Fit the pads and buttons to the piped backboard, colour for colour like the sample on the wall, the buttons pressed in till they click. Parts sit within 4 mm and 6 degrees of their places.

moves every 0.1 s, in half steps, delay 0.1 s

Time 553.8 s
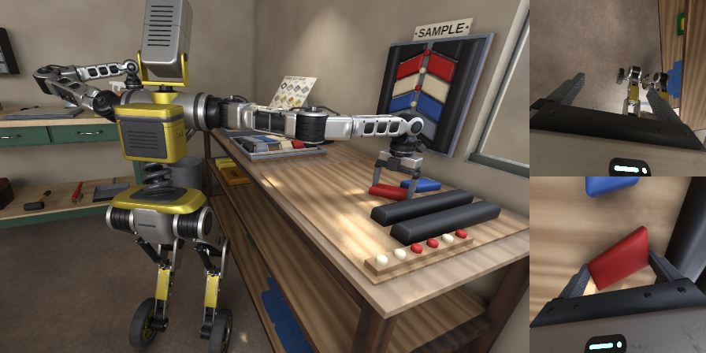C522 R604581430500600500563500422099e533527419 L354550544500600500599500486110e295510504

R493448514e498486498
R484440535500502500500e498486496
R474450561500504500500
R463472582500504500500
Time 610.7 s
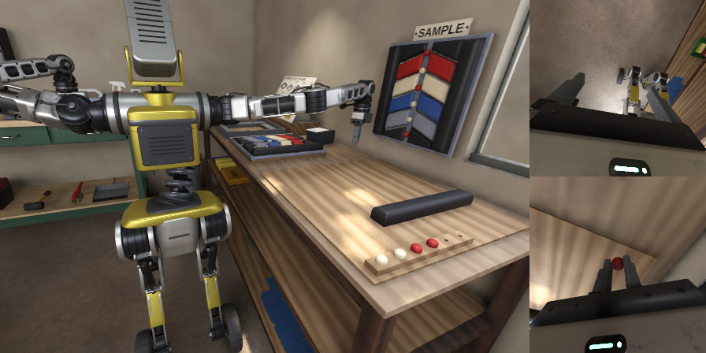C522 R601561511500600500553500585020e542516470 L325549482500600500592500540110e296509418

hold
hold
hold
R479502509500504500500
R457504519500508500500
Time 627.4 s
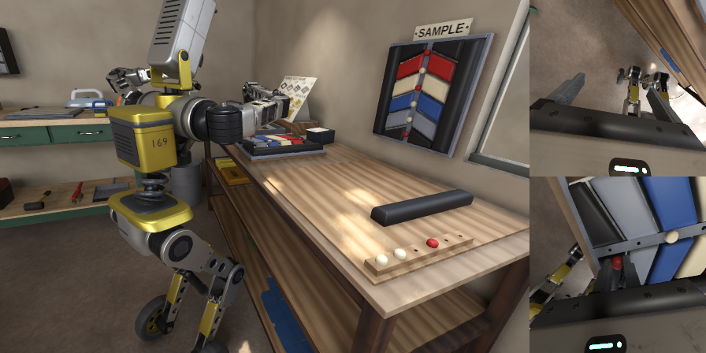C522 R484570550500600500593500537020e510523483 L411550547500600500579500438110e341510541

R498514506
R500508502
hold
hold
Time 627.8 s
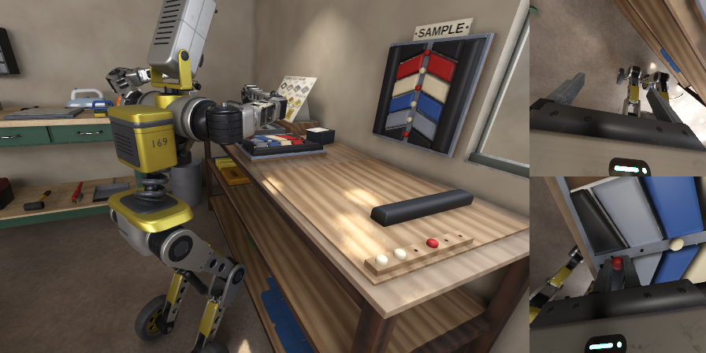C522 R484571550500600500593500537020e510524483 L411550547500600500579500438110e341510541

hold
R490504493
R481510491
R484514493500498500500
R494514498
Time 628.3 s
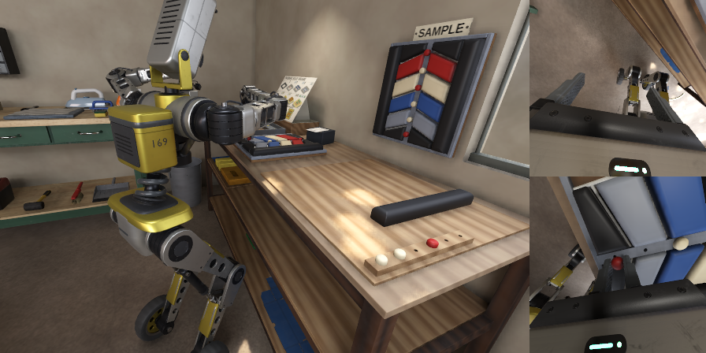C522 R481573549500600500593500537020e510525483 L411550547500600500579500438110e341510541

R500516500
R500520500
R500524500
R500526500
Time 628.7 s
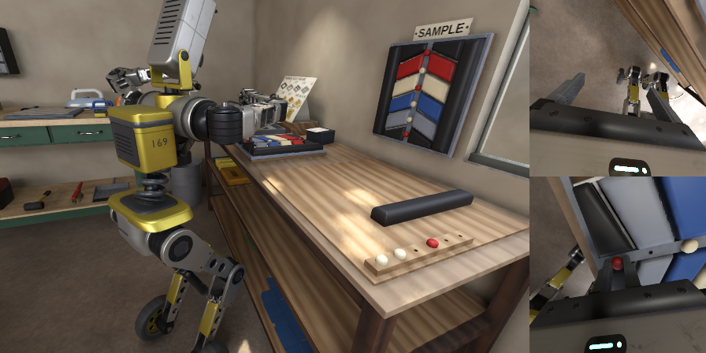C522 R481576549500600500592500538020e510528483 L411550547500600500579500438110e341510541

R500518500
hold
R500506500
R500496500
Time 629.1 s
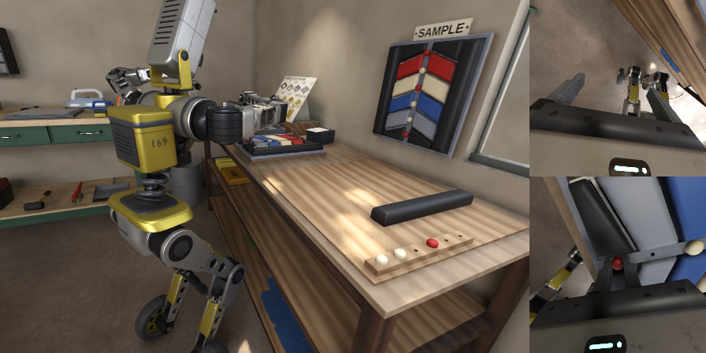C522 R481578549500600500592500538020e510528483 L411550547500600500579500438110e341510541

R498494500
hold
hold
hold
R500496500500500500516
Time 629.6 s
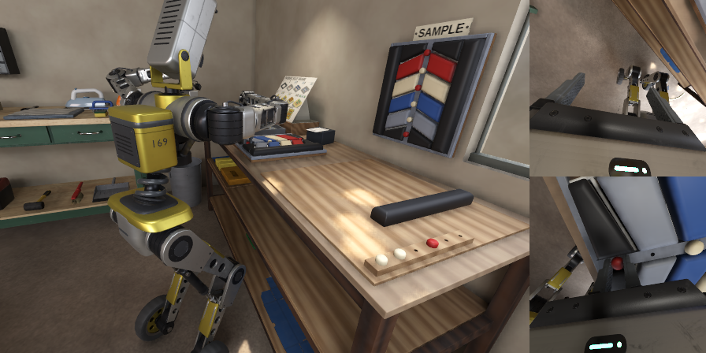C522 R481578549500600500592500538020e510528483 L411550547500600500579500438110e341510541

R500498502
R500498500
R500496498
R502478494
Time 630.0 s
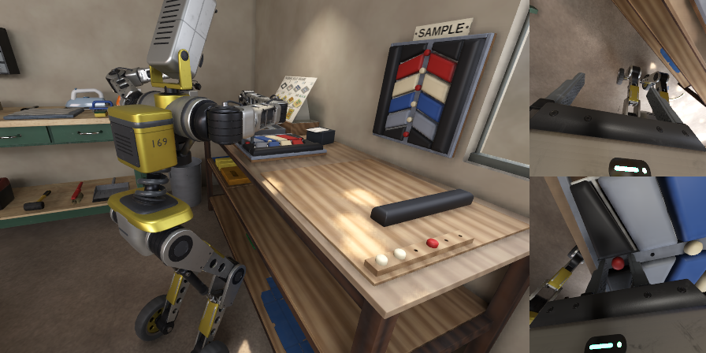C522 R481577549500600500592500538036e510527483 L411550547500600500579500438110e341510541

R509462485
R525466457
R540480428
R548492409
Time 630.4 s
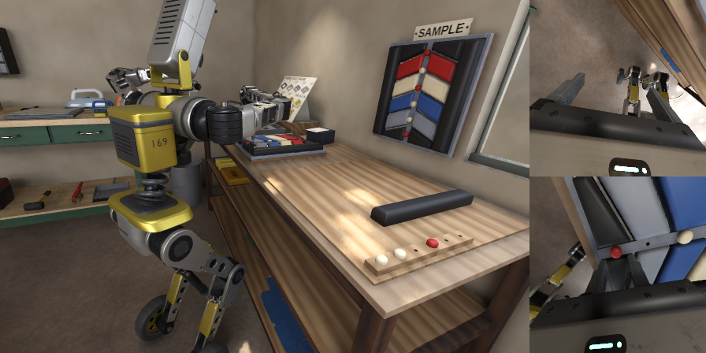C522 R486570540500600501592499538036e520525477 L411550547500600500579500438110e341510541

R550498401
R550502401
R550502399
R548502399
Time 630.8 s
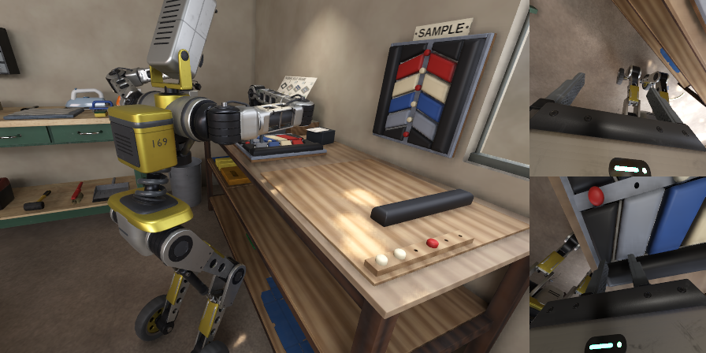C522 R495570521500600501592499538036e536526459 L411550547500600500579500438110e341510541

R548500399
R548500399
R548500397
R546502397
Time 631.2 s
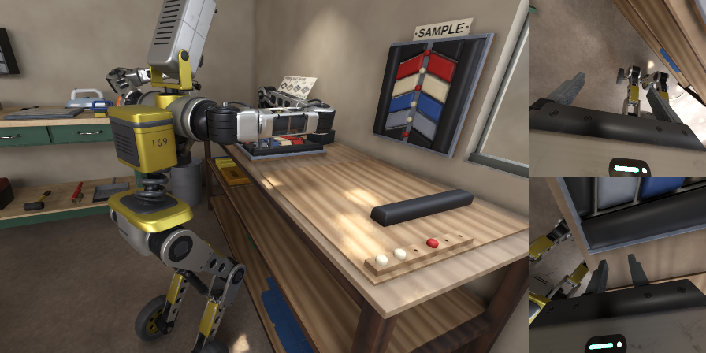C522 R506570500500600501592499538036e546527437 L411550547500600500579500438110e341510541

R546502397
R546502397
R544500396
R544500396
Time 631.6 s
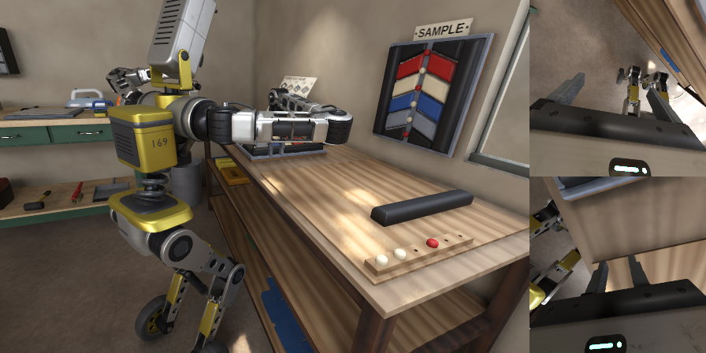C522 R515570477500600501592499538036e549528411 L411550547500600500579500438110e341510541

R544502396
R542502396
R542500396
R540500396
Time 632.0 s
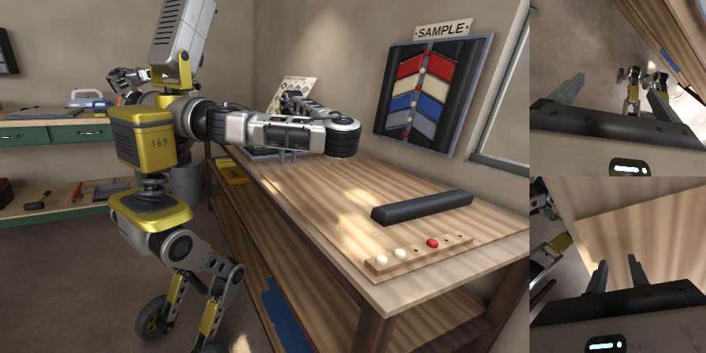C522 R526570452500600501592500538036e540528382 L411550547500600500579500438110e341510541

R540500396
R540500396
R540500396
R538500396e408500428
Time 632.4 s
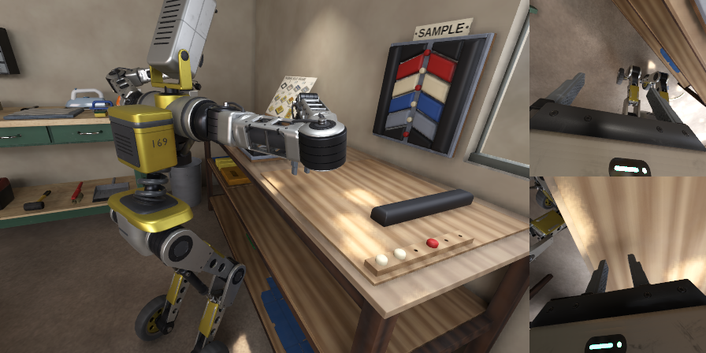C522 R534570432500600501592500538036e521525359 L411550547500600500579500438110e341510541

R536500396e411506443
R536500396e415506453
R536500394
R536500394
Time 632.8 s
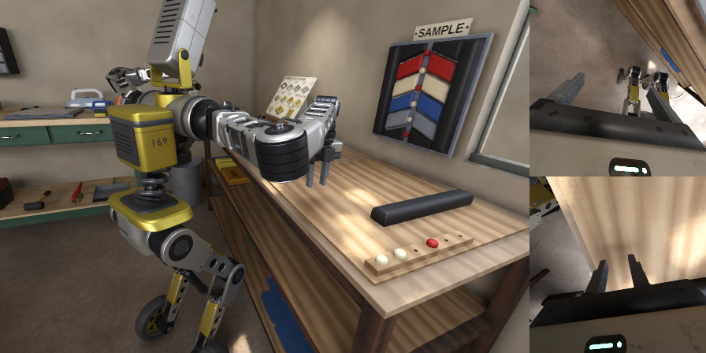C522 R543570407500600501593500538036e502526348 L411550547500600500579500438110e341509541

R536500394498500500500
R534498396e451504485
R532498396e461508490
R532500394e472502494
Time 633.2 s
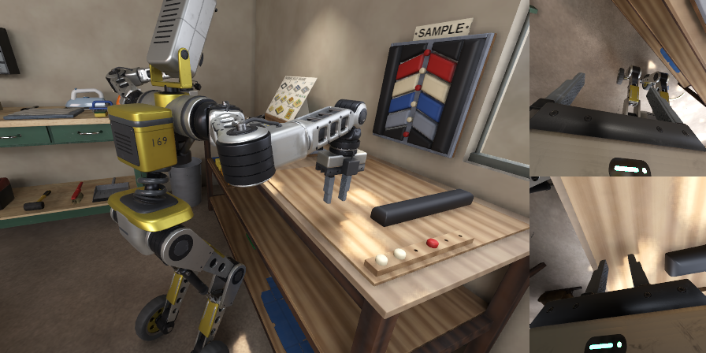C522 R549570387500600501593500538036e490527345 L411550547500600500579500438110e341510541

R532500394e482496497
R532500394e488500497
R532500396
R528502405
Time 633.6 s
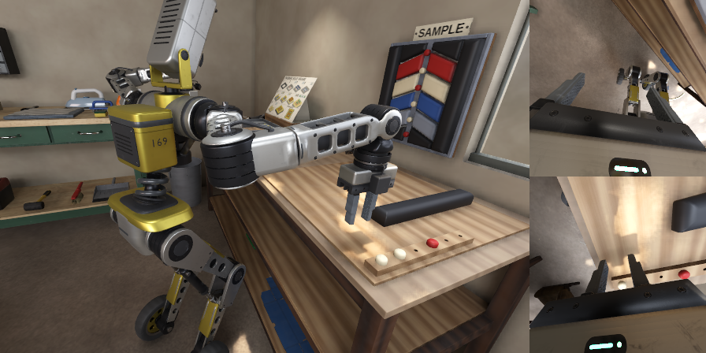C522 R556570363500600501593500538036e488527344 L411549547500600500579500438110e341509541

R523506421
R517512449
R510516475
R505512490
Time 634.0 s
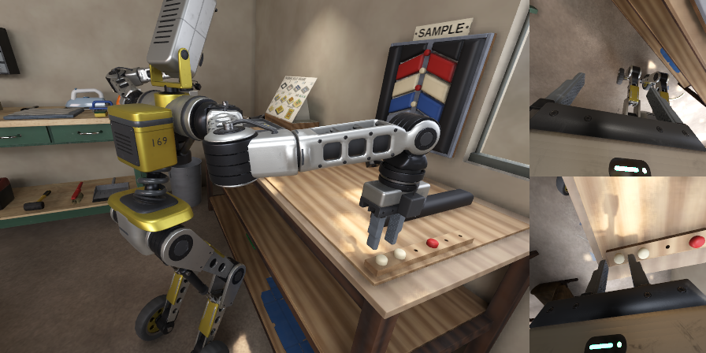C522 R560572349500600500593500538036e489526344 L411550547500600500579500438110e341509541

R502506498
hold
hold
hold
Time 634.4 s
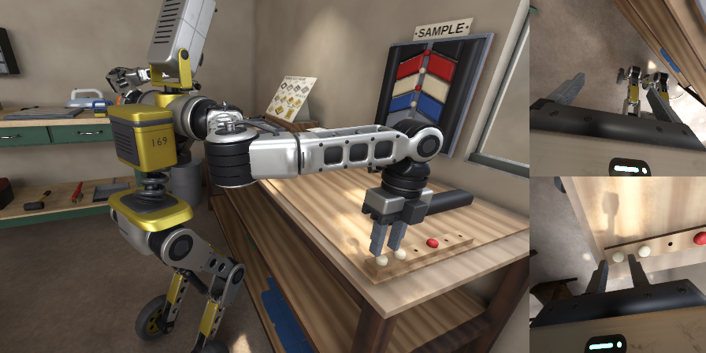C522 R560573348500600500593500538036e489526344 L411550547500600500579500438110e341509541

R500514500
R500528500e500514498
R500528500e498514498
R500520502e498508502
